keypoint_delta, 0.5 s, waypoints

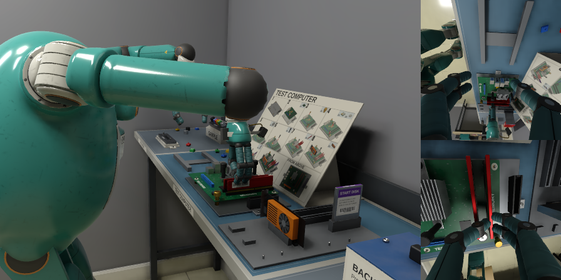R 82 308 881, 6 98 -16, 35 -18 -92, 0, tips 0 -8 145, 12 8 146, -12 8 147. L -57 210 1187, 13 93 -36, 94 0 35, 68, tips 0 43 145, 12 -42 147, -12 -42 147. Base. Camera 1223, 0 23 97, 100 -2 0

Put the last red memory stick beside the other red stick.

R500504500t500533475i500472483m500471483 L500500500505500501496500499t500500500m500499500
